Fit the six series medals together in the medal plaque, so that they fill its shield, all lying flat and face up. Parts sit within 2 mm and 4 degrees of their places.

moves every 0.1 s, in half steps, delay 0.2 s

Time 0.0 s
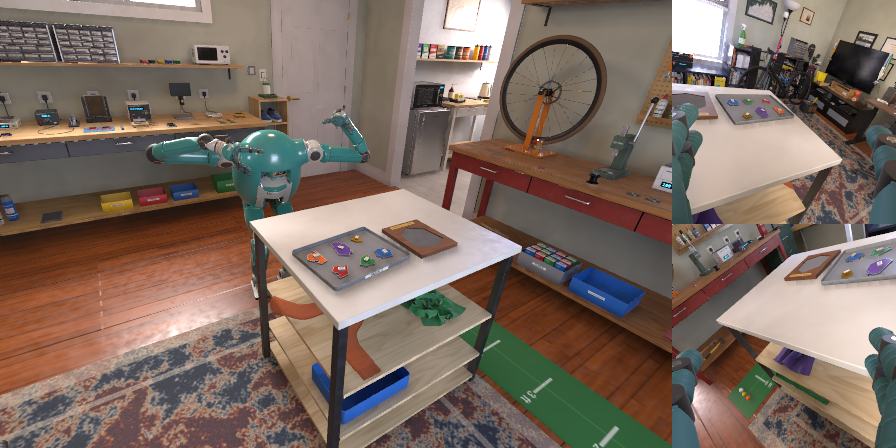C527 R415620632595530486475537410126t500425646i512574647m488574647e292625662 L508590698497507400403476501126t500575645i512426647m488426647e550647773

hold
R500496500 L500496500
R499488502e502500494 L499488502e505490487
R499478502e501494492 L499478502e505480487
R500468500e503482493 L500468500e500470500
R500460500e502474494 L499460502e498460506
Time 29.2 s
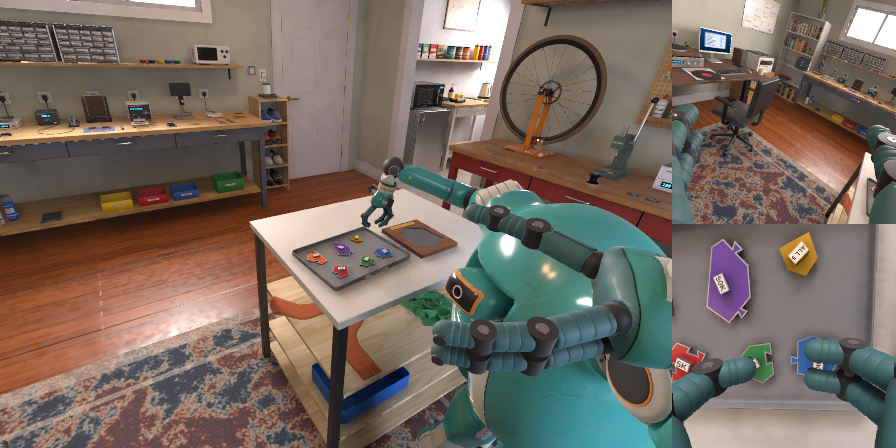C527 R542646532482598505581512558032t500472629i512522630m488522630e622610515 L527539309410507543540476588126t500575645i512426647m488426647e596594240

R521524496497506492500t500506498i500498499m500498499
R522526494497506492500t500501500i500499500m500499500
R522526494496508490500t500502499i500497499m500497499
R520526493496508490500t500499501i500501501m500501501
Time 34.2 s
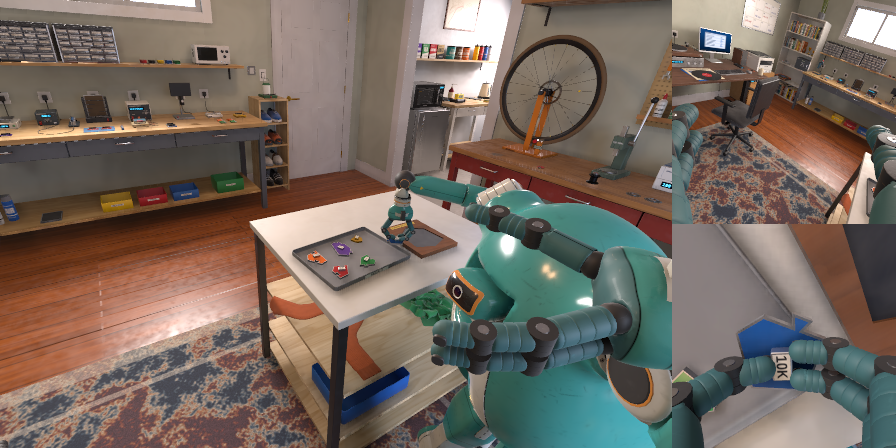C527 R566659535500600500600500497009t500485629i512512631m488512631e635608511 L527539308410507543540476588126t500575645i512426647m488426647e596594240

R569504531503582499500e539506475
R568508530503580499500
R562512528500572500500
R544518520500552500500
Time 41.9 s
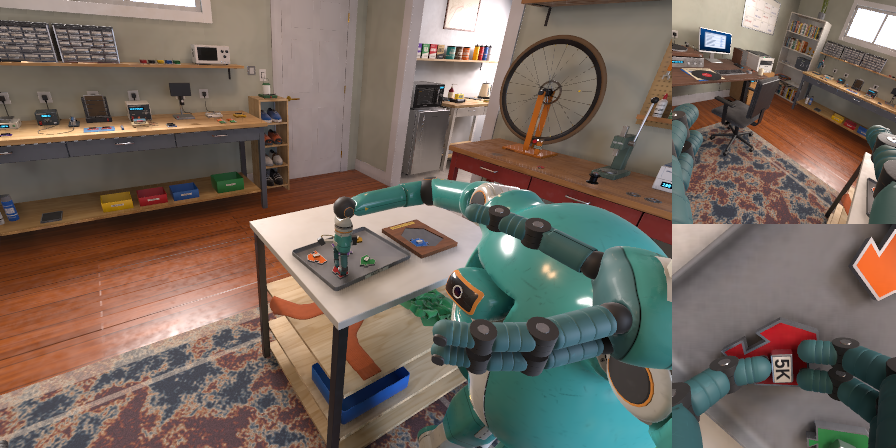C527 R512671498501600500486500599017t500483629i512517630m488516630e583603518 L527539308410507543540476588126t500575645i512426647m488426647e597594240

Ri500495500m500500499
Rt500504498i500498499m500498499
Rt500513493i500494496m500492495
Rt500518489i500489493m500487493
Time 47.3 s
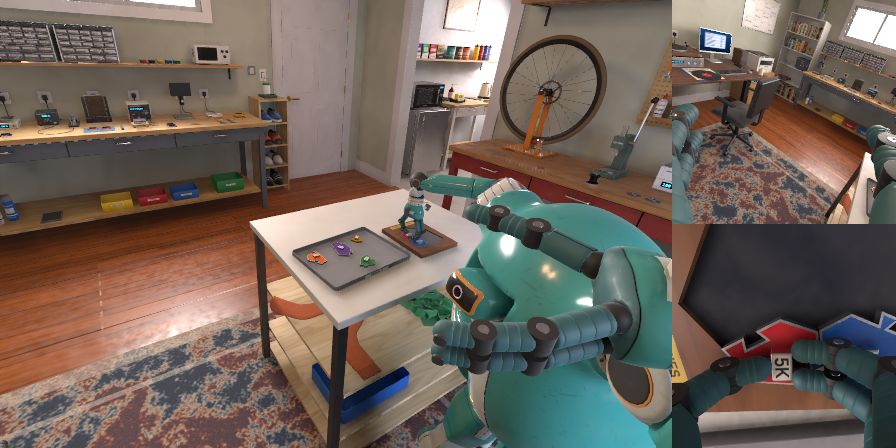C527 R582668558498600499555500416014t500482630i512514631m488514631e640600511 L527539308410507543540476588126t500575645i512426647m488426647e597594240

hold
hold
hold
R500486500
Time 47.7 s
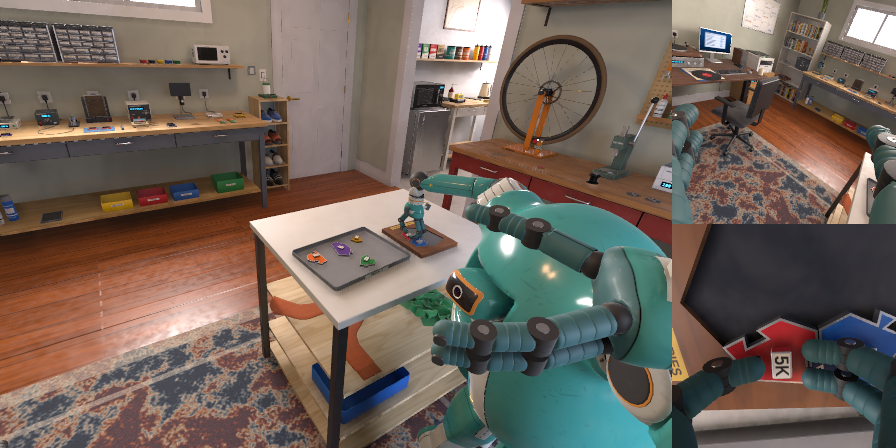C527 R582668558498600499555500416026t500478630i512521631m488521631e640600511 L527539308410507543540476588126t500575645i512426647m488426647e597594240

R496468498502496501500e504492500
R477454493506482502500
R453450483512464503500
R426464474518442503500
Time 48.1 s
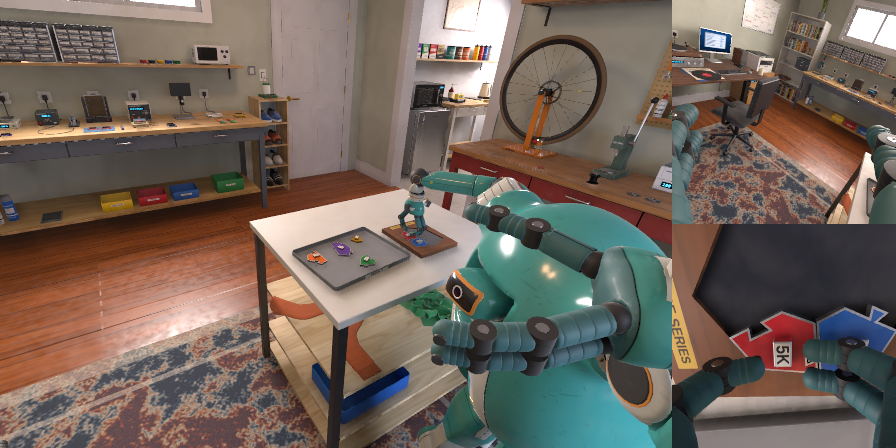C527 R581663558498600500557501418026t500478630i512521631m488521631e641599511 L527539309410507543540476588126t500575645i512426647m488426647e597594240

R410484467523428503500
R402494464522424498500
R402496464521424496500
R402500466516422492500
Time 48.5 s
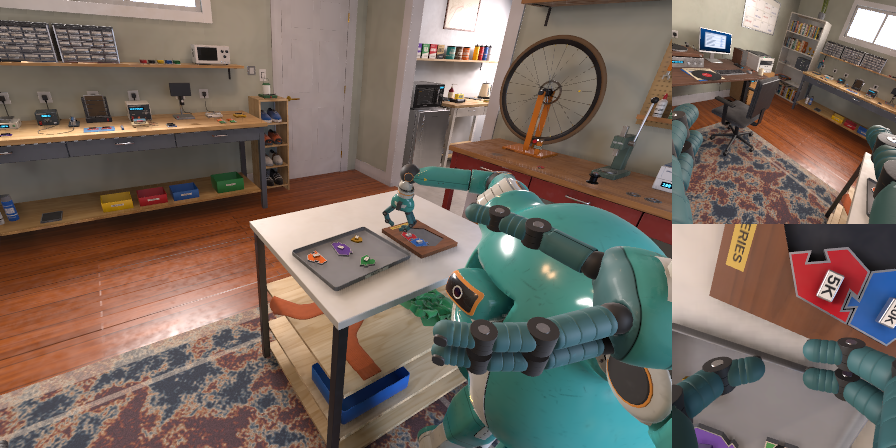C527 R564657551493599513587512453026t500478630i512521631m488521631e638595513 L527539308410507543540476588126t500575645i512426647m488426647e596594240

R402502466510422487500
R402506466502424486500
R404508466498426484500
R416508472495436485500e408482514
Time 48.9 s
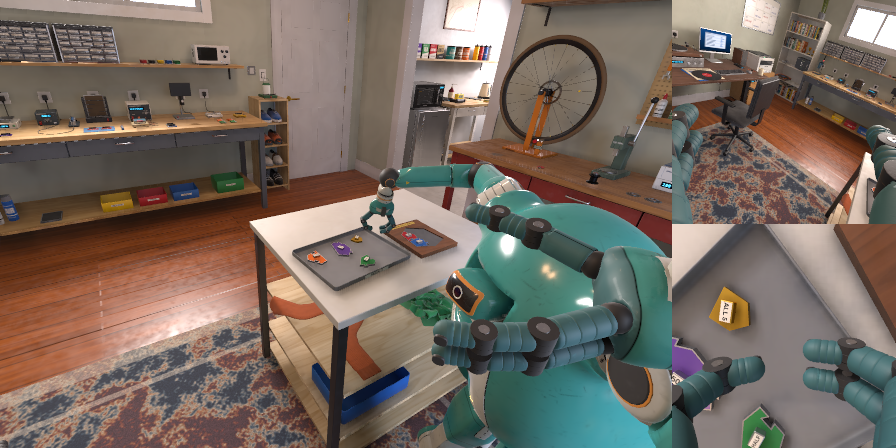C527 R543657544491598518599507512026t500478630i512521631m488521631e623589519 L527539308410507543540476588126t500575645i512426647m488426647e596594240

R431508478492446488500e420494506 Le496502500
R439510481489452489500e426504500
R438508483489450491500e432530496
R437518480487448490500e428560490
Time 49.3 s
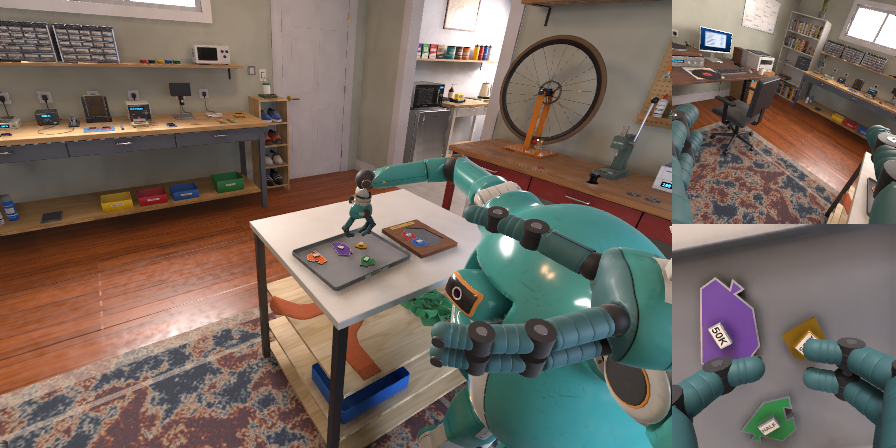C527 R525659538495599510583498555026t500478630i512521631m488521631e603585522 L527538308410507543540476588126t500575645i512426647m488426647e596594240

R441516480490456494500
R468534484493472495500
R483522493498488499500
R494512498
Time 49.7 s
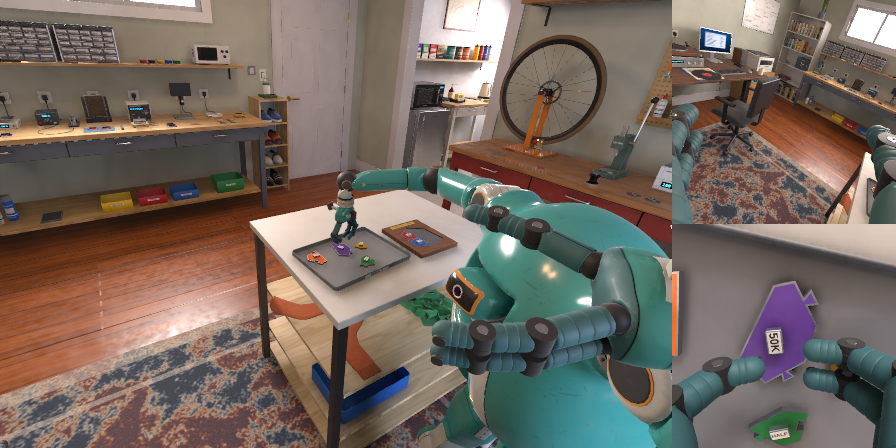C527 R513664533500600501559499581026t500478630i512521631m488521631e586596520 L527539308410507543540476588126t500575645i512426647m488426647e596594240

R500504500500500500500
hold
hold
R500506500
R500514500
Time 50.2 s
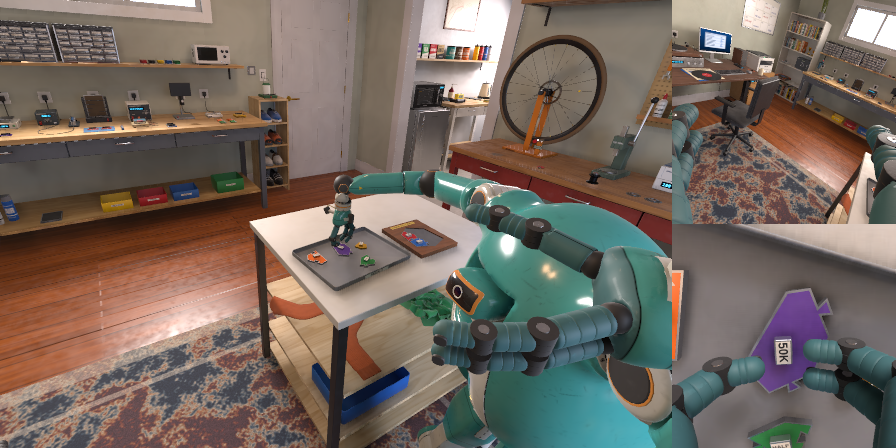C527 R512665533501600500557499582026t500478630i512521631m488521631e585597519 L527539308410507543540476588126t500575645i512426647m488426647e596594240

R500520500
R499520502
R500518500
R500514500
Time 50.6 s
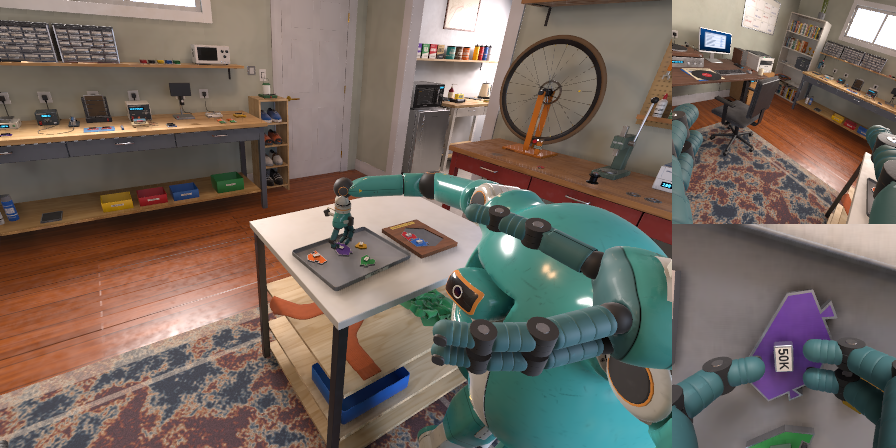C527 R512668533501600500558499582026t500478630i512521631m488521631e585598519 L527539308410507543540476588126t500575645i512426647m488426647e596594240

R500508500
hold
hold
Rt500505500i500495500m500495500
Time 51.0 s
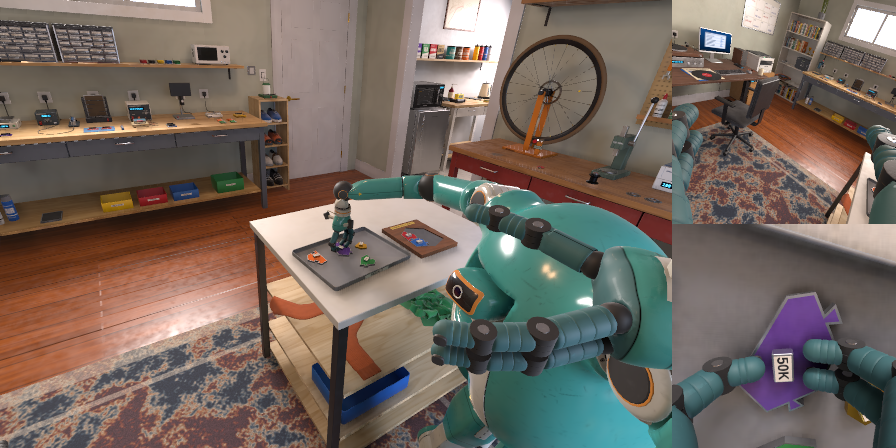C527 R512671533501600501558499582026t500478630i512521631m488521631e584600519 L527539308410507543540476588126t500575645i512426647m488426647e596594240

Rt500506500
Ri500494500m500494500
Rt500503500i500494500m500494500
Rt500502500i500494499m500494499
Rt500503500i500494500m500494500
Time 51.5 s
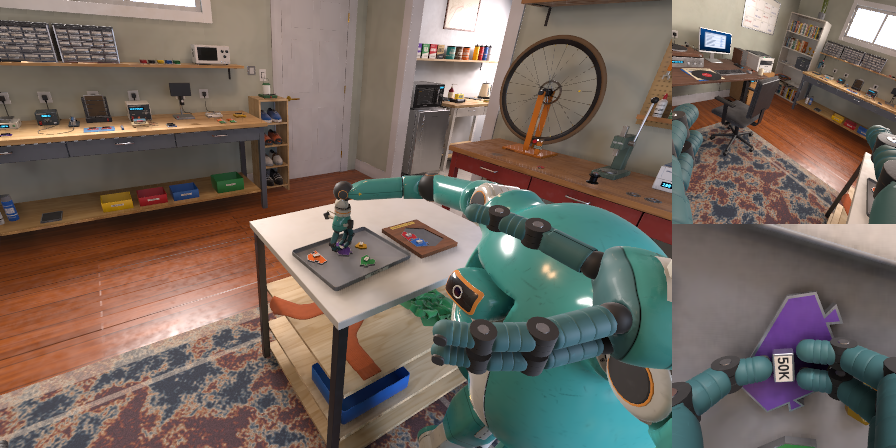C527 R512671533501600500558499582015t500483630i512516631m488516631e584600519 L527539308410507543540476588126t500575645i512426647m488426647e596594240

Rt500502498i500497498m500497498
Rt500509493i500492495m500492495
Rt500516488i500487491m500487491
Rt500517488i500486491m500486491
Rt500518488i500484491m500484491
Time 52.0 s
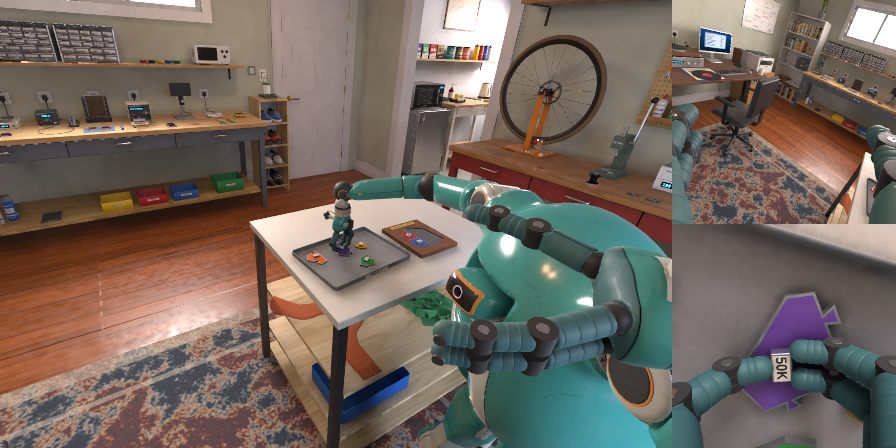C527 R512671533501600500558499582010t500484629i512512631m488512631e584600519 L527539308410507543540476588126t500575645i512426647m488426647e596594240

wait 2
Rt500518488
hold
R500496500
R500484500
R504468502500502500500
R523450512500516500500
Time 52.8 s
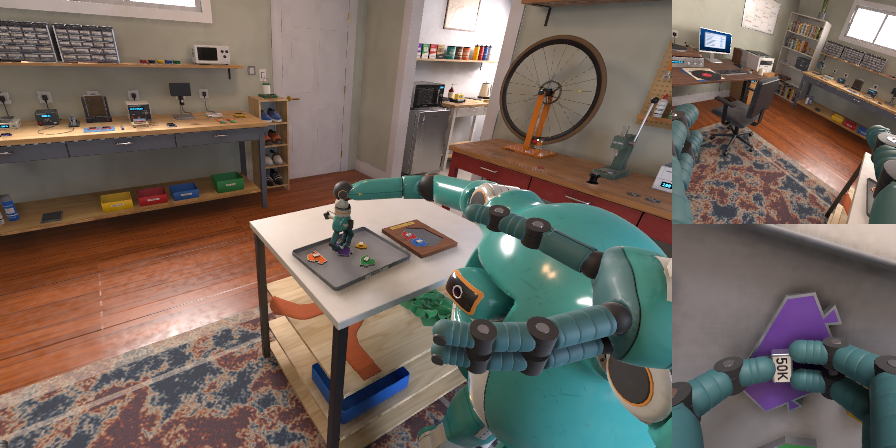C527 R512671533501600500558499582009t500485629i512512631m488511631e584600519 L527539309410507543540476588126t500575645i512426647m488426647e596594240

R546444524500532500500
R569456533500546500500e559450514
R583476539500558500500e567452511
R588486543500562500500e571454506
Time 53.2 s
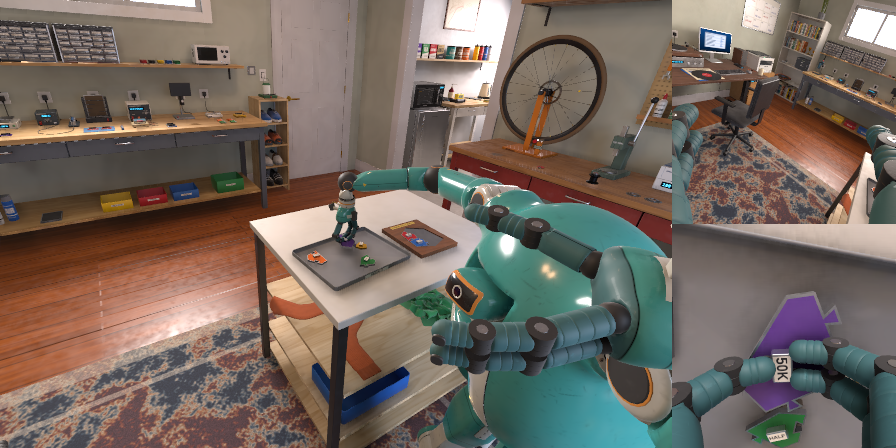C527 R517662536500600501567499574009t500485629i512512631m488512631e590592521 L527539309410507543540476588126t500575645i512426647m488426647e596594240

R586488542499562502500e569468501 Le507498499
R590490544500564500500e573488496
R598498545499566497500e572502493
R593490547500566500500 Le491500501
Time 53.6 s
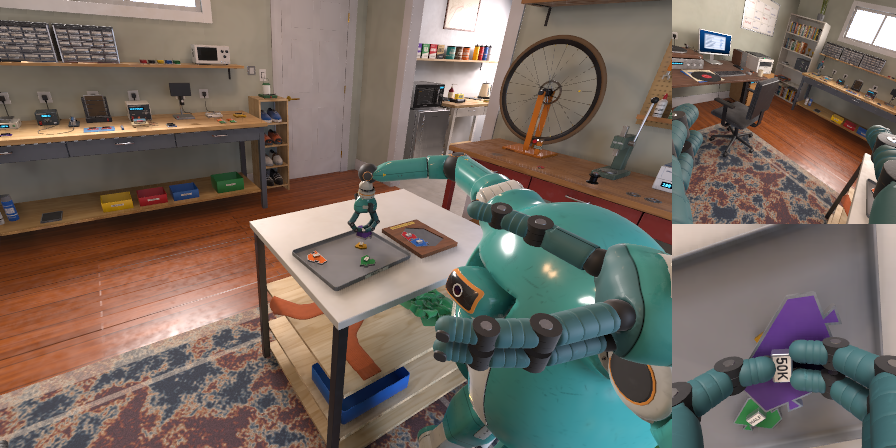C527 R535657545499600500593501537009t500485629i512512631m488511631e606583522 L528538309410506543540477588126t500575645i512426647m488426647e597593240

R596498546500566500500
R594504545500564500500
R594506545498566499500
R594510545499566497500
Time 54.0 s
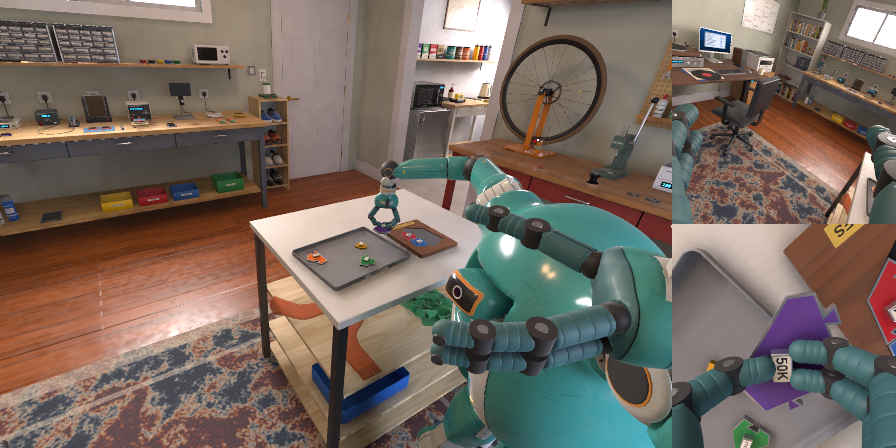C527 R557657555500600500599500487009t500485629i512512631m488512631e621584520 L527539309410507543540476588126t500575645i512426647m488426647e596594240

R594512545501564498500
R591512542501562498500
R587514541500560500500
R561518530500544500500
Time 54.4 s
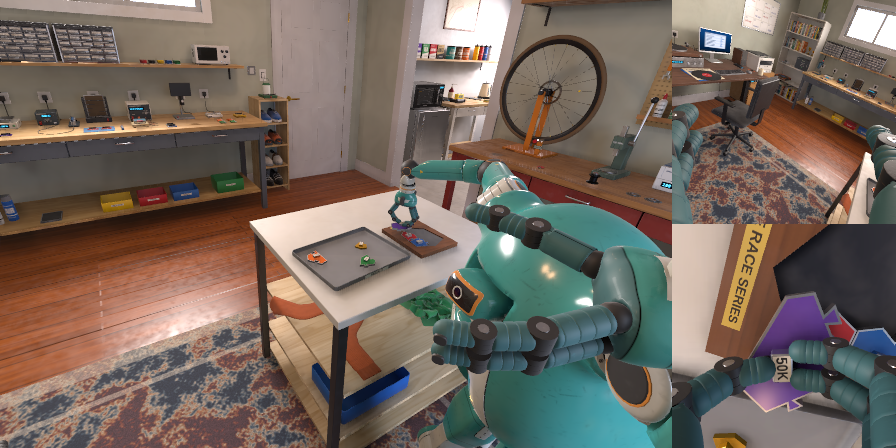C527 R580660567500600499576499435009t500485629i512512631m488512631e634587516 L527539309410507543540476588126t500575645i512426647m488426647e596594240

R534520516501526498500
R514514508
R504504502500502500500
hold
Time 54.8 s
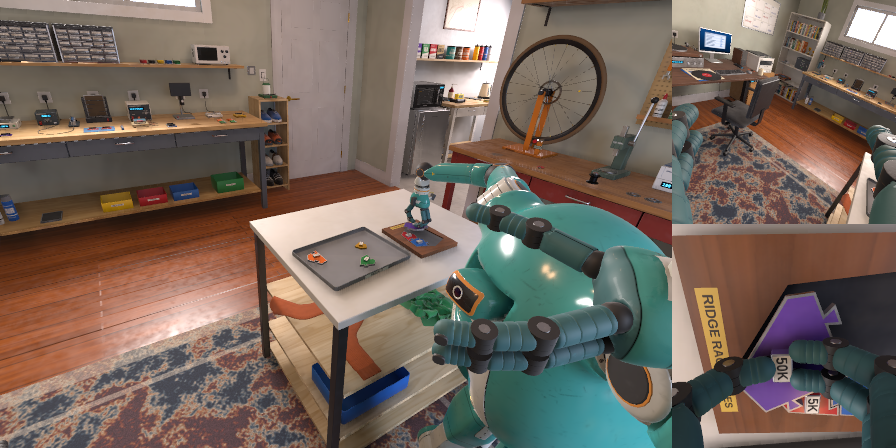C527 R591663572500600499555499417009t500485629i512512631m488512631e636589515 L528539309410507543540476588126t500575645i512426647m488426647e596594240

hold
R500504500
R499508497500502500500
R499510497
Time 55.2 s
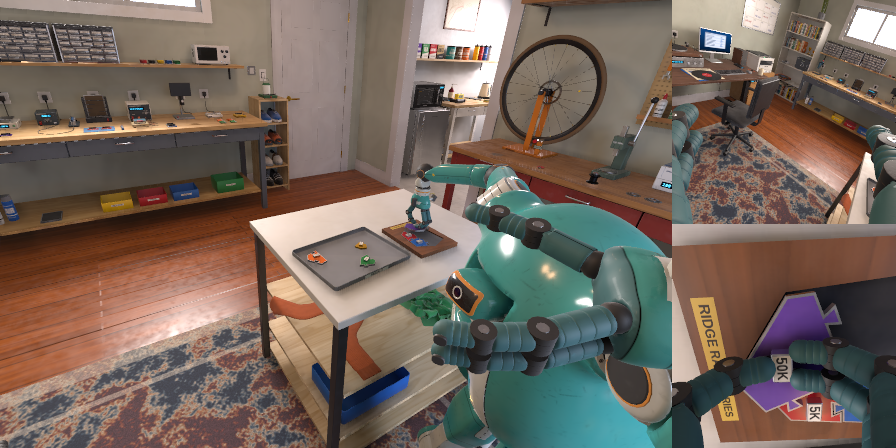C527 R592665572500600499554499416009t500485629i512512631m488512631e636589515 L527539309410507543540476588126t500575645i512426647m488426647e596594240

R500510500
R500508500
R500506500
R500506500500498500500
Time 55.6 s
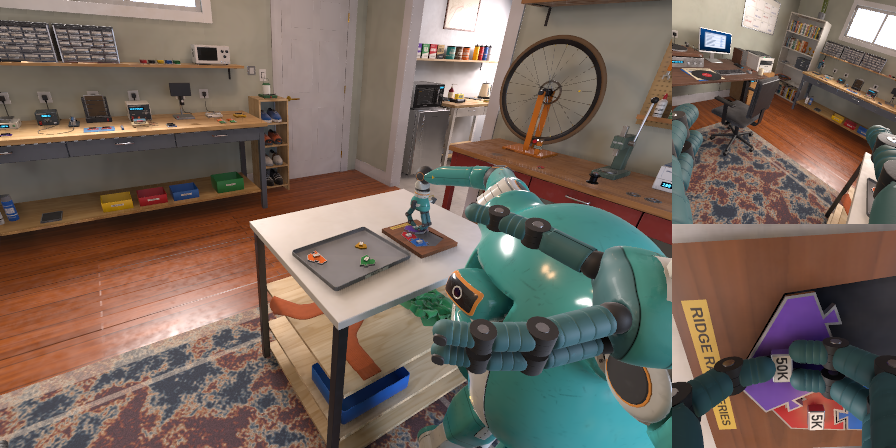C527 R592667572500600499554499416009t500485629i512512631m488512631e636590515 L527539309410507543540476588126t500575645i512426647m488426647e596594240

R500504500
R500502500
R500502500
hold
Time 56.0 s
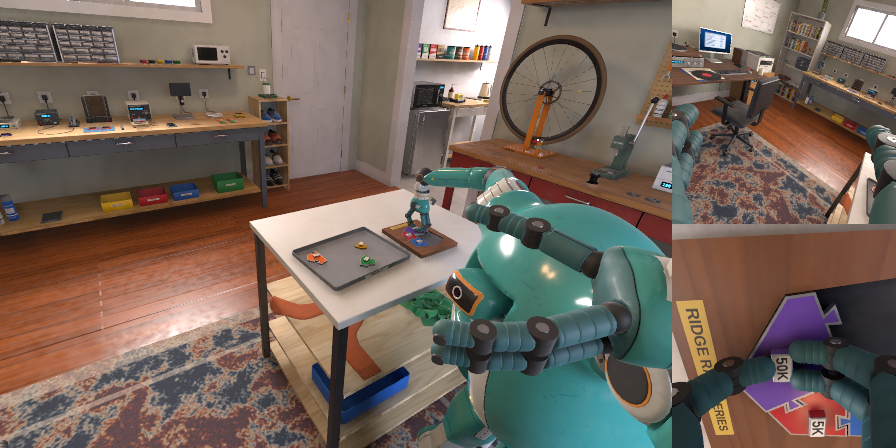C527 R592668572500600499554499416009t500485629i512512631m488512631e636591515 L527539309410507543540476588126t500575645i512426647m488426647e596594240

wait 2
Rt500510494i500491495m500491495
Rt500500501i500499500m500499500
R500496500t500498500i500501500m500501500
Rt500497500i500503500m500503500
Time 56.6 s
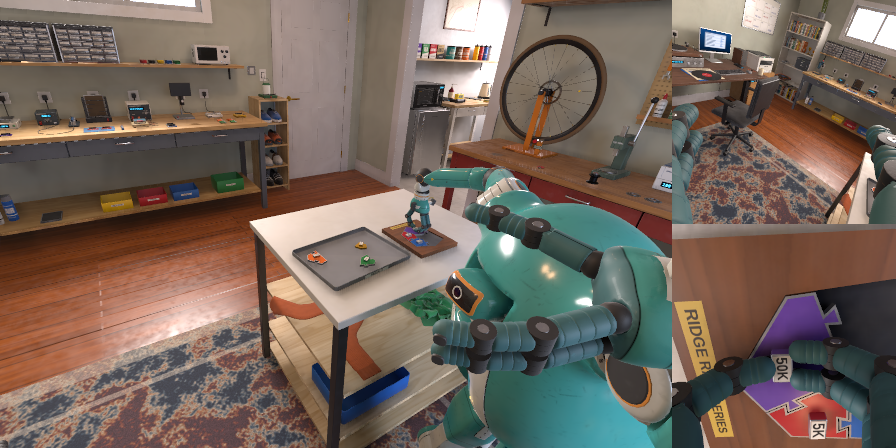C527 R592669572500600499554499416009t500485629i512512631m488512631e636591515 L527539309410507543540476588126t500575645i512426647m488426647e596594240

R500496500t500497499i500504499m500504499
Rt500493500i500508499m500509499
Rt500495500m500507500
Rt500497500
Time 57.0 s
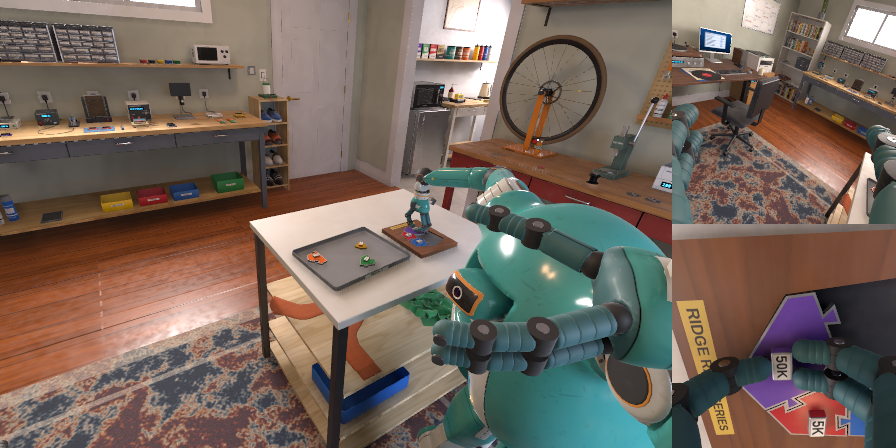C527 R592668572500600499554499416015t500482629i512514631m488514631e636591515 L527539308410507543540476588126t500575645i512426647m488426647e596594240

hold
hold
Rt500501500
Re502528496
Re503560488
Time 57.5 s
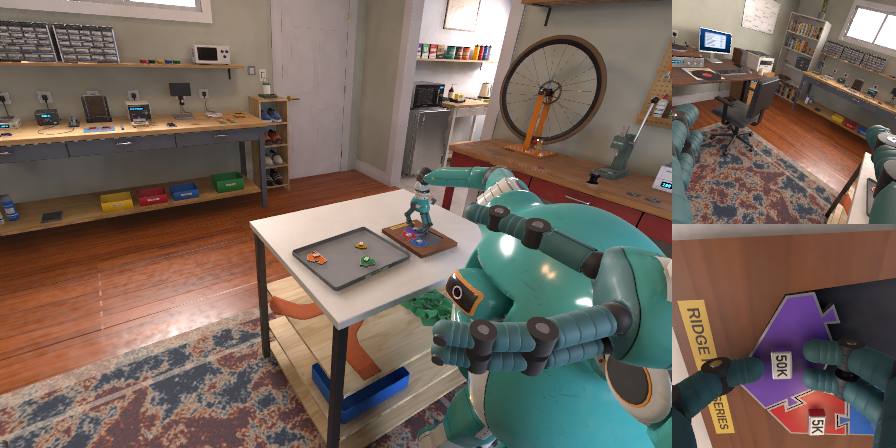C527 R592668572500600499554499416027t500477629i512521630m488521631e636591515 L527539308410507543540476588126t500575645i512426647m488426647e596594240

Re497572486
Re491568485
Re484564487
R501502498e478564484
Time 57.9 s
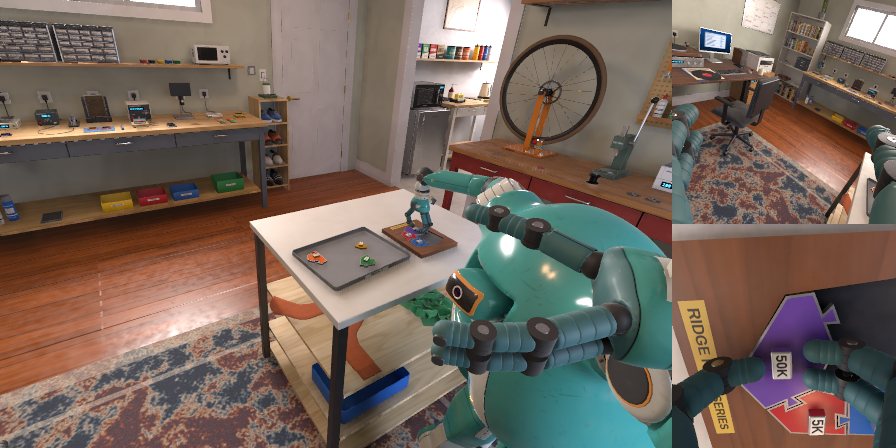C527 R592668572500600499554499416026t500478629i512521630m488521631e635605512 L527539309410507543540476588126t500575645i512426647m488426647e596594240

Re470566483
Re466560484
R498502499e462550488
Re470532494
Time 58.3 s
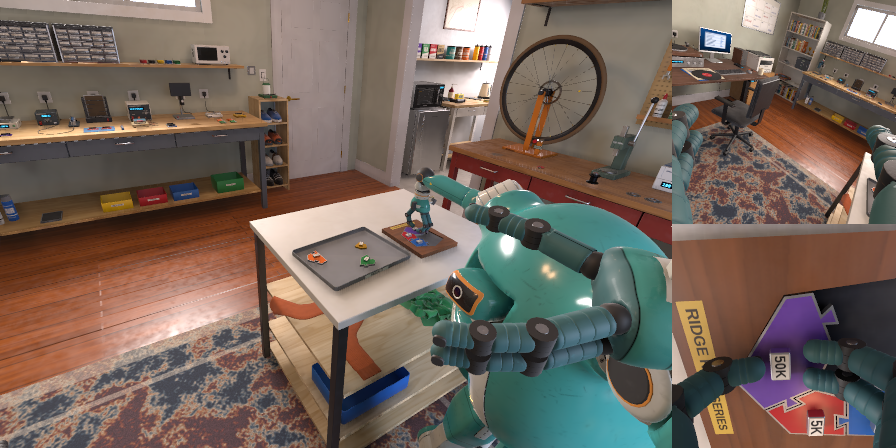C527 R592668572500600499554499416026t500478629i512521630m488521631e631616509 L527539308410507543540476588126t500575645i512426647m488426647e596594240

hold
hold
R500496500
R500482500e508486508
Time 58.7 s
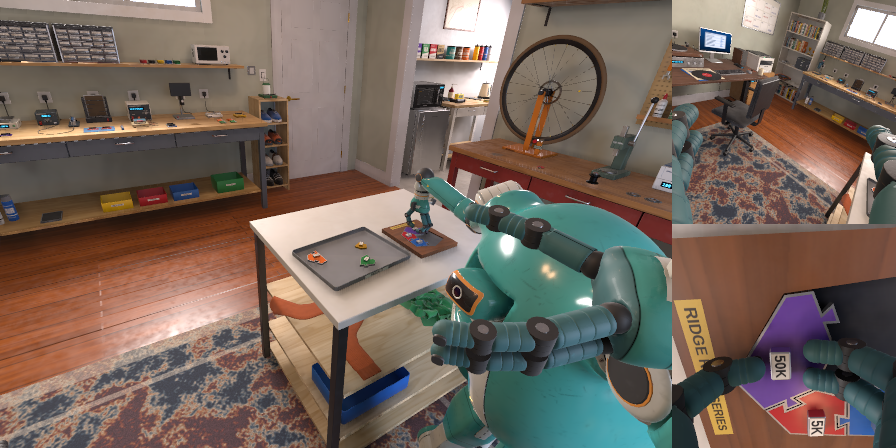C527 R592668572500600499554499416026t500478629i512521630m488521631e626623507 L527539308410507543540476588126t500575645i512426647m488426647e596594240

R496466498e518472510
R475454487507500505500e533470503
R449450472516502509500e545472497
R427466457521502511500e542480493
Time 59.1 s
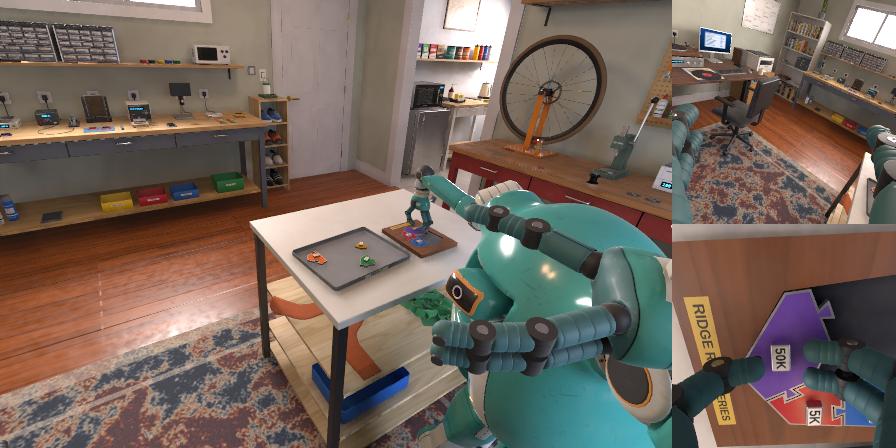C527 R591664572500600499554499416026t500478629i512521630m488521631e627620508 L527539309410507543540476588126t500575645i512426647m488426647e596594240

R411486448524502514500e527508483
R406496446525502517500e507532479
R404496445525502517500e491540481
R406496446522502516500e479534489
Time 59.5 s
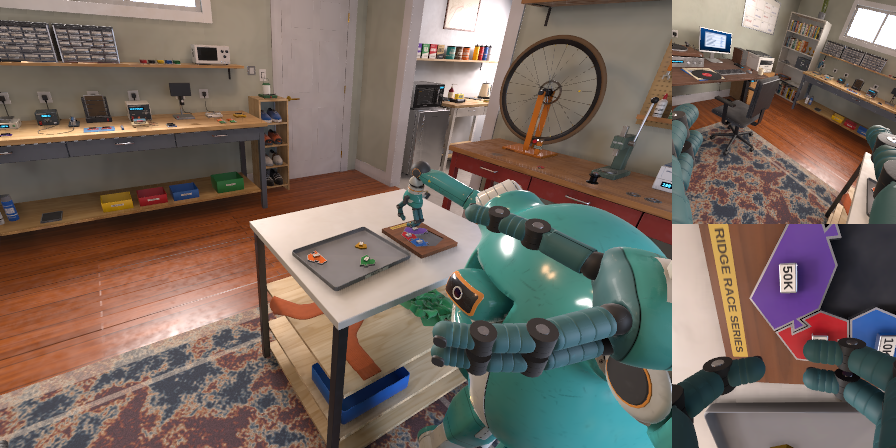C527 R577657564492599515553517417026t500478629i512521630m488521631e635617507 L527539308410507543540476588126t500575645i512426647m488426647e596594240

R405496447519500512500e468534493
R405500447513500510500e454526502
R404502449508502506500e440520510
R402500449503502503500e432498524
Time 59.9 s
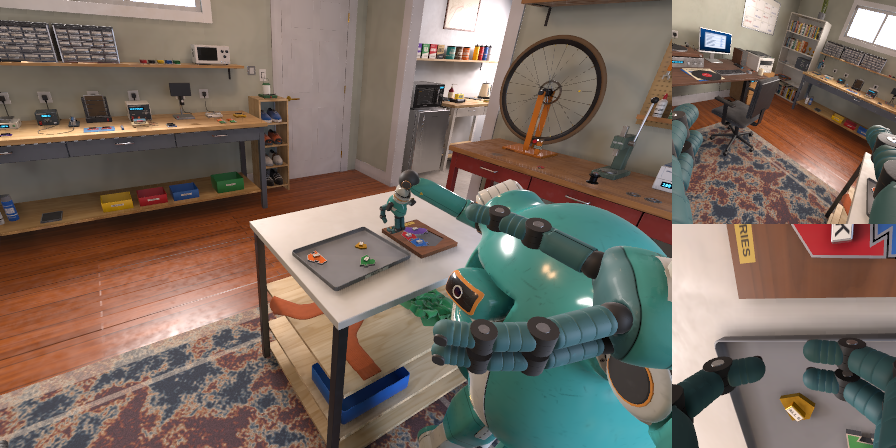C527 R555656552482593532549537421026t500478629i512521630m488521631e631625504 L527539308410507543540476588126t500575645i512426647m488426647e596594240

R402502449498502499500e427478535
R404504449491502496500e419462540
R404508449483502493500e404472527
R403508451479500489500e391474517
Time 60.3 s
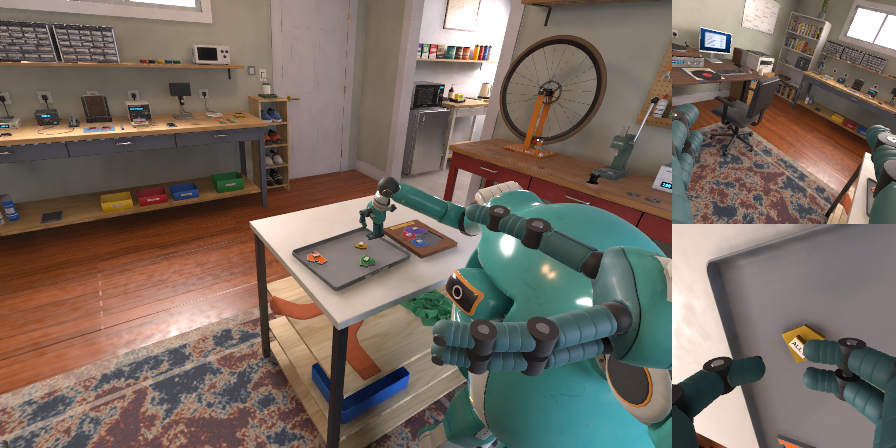C527 R534656540480591536547541421026t500478629i512521630m488521631e616625509 L527539308410507543540476588126t500575645i512426647m488426647e596594240

R403510451475500487500e386474509
R403510451473502487500e380482496
R406510450473502487500e380480487
R409512453475502487500e387484475
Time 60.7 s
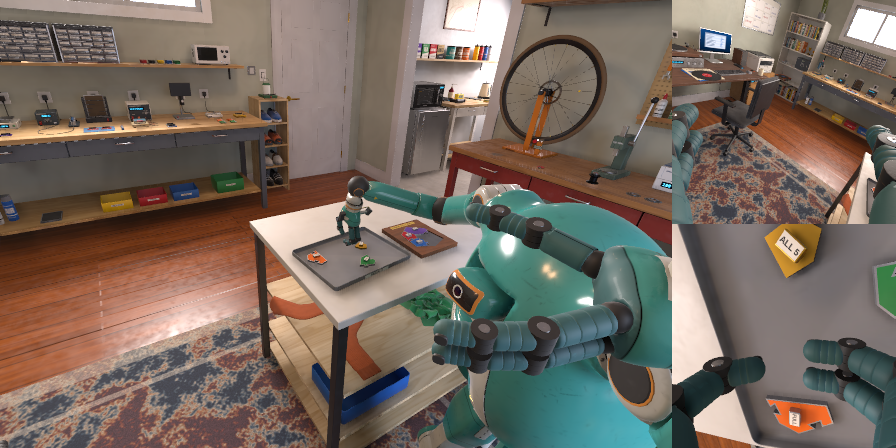C527 R510658527490598519548522415026t500478629i512521630m488521631e586617513 L527539308410507543540476588126t500575645i512426647m488426647e596594240

R421516461479502489500
R449526472486500492500
R475528487494500498500
R493518497
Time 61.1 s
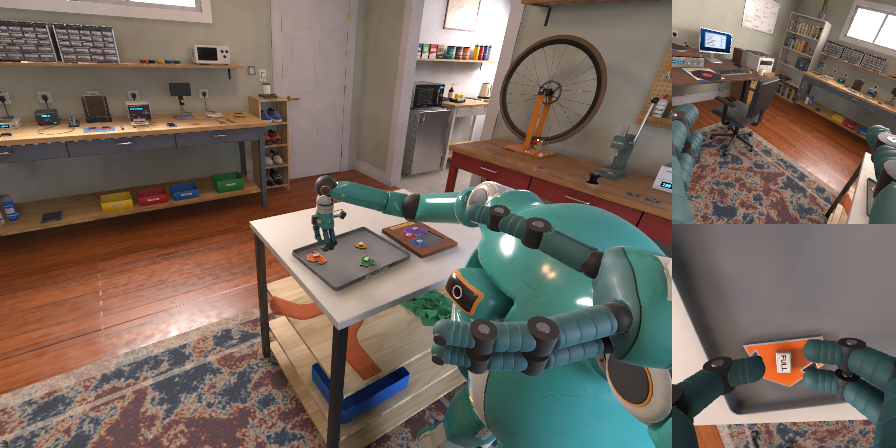C527 R493661518499600503548503412026t500478629i512521630m488521631e567615508 L527539308410507543540476588126t500575645i512426647m488426647e596594240

hold
R500500500500500500500
hold
hold
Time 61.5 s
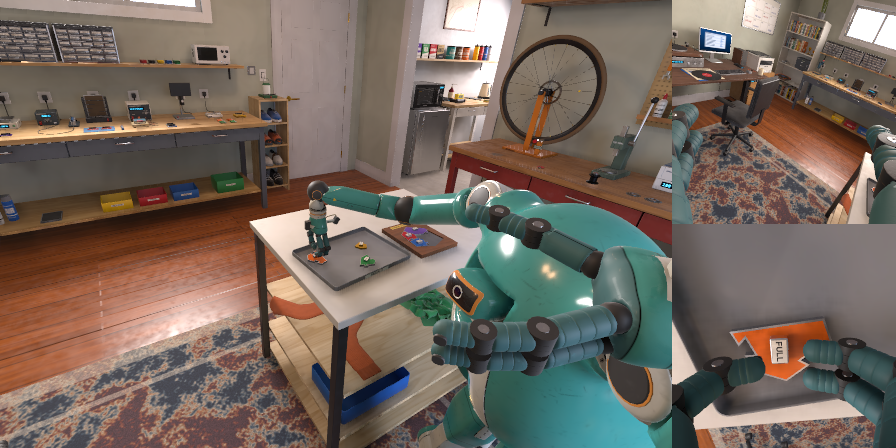C527 R490665517500600501548500412026t500478629i512521630m488521631e564616505 L528539309410507543540476588126t500575645i512426647m488426647e596594240

R500512504
R501524507
R500526504
R499522502
